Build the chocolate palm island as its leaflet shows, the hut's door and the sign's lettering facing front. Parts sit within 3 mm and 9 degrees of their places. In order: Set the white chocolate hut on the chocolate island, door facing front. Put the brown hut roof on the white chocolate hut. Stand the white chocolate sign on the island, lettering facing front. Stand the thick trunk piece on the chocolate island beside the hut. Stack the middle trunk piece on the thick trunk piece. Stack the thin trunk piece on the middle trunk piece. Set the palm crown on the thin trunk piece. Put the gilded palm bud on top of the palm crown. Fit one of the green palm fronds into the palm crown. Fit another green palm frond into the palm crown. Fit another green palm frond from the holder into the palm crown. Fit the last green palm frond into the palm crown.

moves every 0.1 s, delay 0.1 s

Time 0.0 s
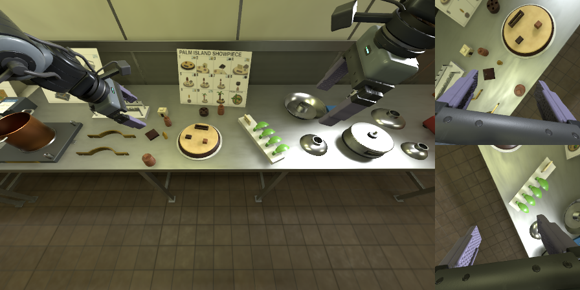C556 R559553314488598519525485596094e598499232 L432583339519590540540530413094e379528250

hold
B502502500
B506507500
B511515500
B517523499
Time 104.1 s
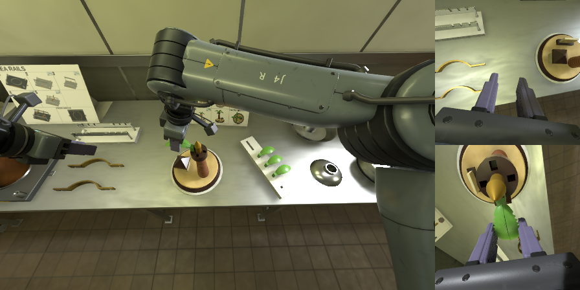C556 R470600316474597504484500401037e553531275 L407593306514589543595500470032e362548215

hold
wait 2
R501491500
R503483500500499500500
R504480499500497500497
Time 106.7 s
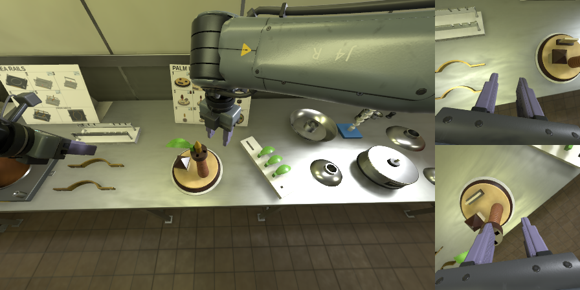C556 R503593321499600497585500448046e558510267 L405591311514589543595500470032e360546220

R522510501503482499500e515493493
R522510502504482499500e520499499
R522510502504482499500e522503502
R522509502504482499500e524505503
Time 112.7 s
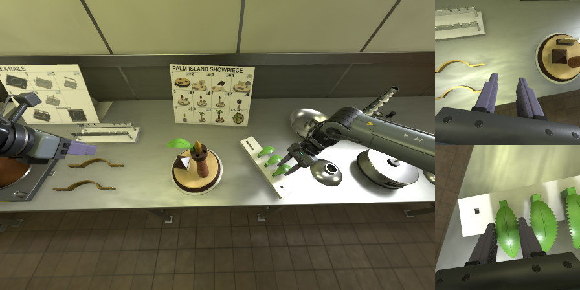C556 R572647320457588479455500589037e621553267 L405591311514589543595500470032e360546220

R501487500
R500484501500501500500
R499485500500503500500
R496483498500506500500
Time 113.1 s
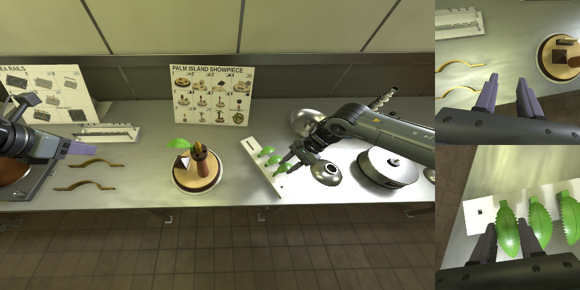C556 R572642320457588480457500590037e622552266 L405591311514589543595500470032e360546220

R493481495500510500500
R487478492500514500500
R483475489500517500500
R480475487499518500500
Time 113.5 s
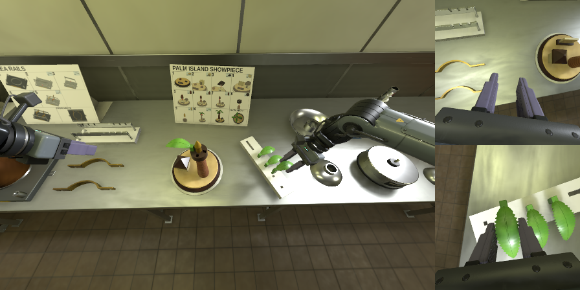C556 R568633318455588488473500596037e627550259 L405591311514589543595500470032e360546220

R478476486499518500500
R477477485500518500500
R476477485500518500500
R476478484500518500500e505494488
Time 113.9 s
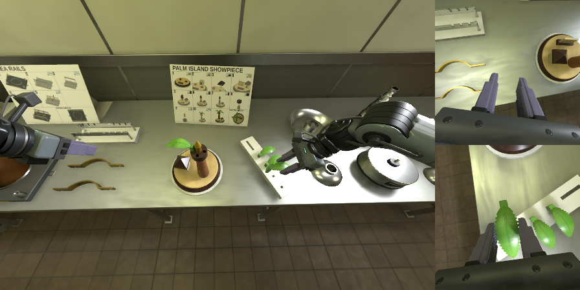C556 R558622311453589500501500600037e634551250 L405591311514589543595500470032e360546220

R476478484500518500500
R477477484500518500500
R477478484499518500500
R476478486499518500500
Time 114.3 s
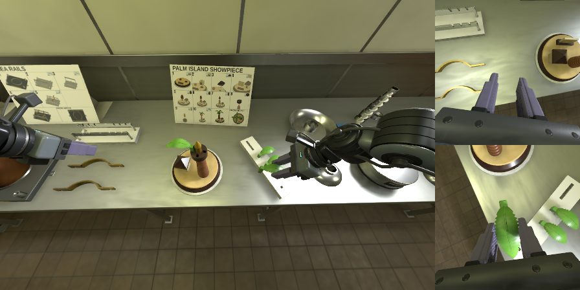C556 R549615299456589513528499596037e637551241 L407593306514589543595500470032e362549215

R475479487499518499500
R475480488500518499500
R475481489500518500500
R474483491500518500500
